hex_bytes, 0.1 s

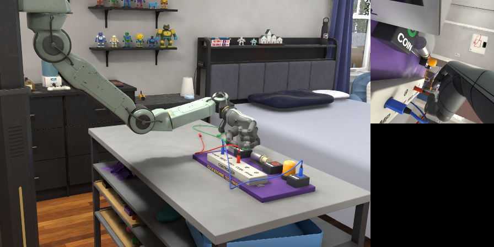R 206 431 1395, -28 41 -87, 95 0 -31, 9, tips 22 36 129, 24 76 131, 8 52 89, -14 48 80. Base. Camera 536, 1 24 97, 100 -2 0

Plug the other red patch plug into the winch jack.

7C87D57677D88B4781E63800800800800800800800800800800800800800800800
